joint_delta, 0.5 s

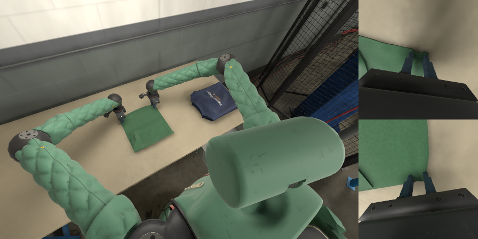R joints 90 29 -121 83 93 -59 -37, 855 -149 816, 0 0 -100, 100 2 0, 26. L joints 86 28 -115 83 -91 63 -32, 853 113 816, 0 0 -100, 100 2 0, 26. Torso joints 757. Base. Camera 110 204 1828, 43 -37 -82, -54 -83 9

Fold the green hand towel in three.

R500504499510495503506490 L499504498509496497507491
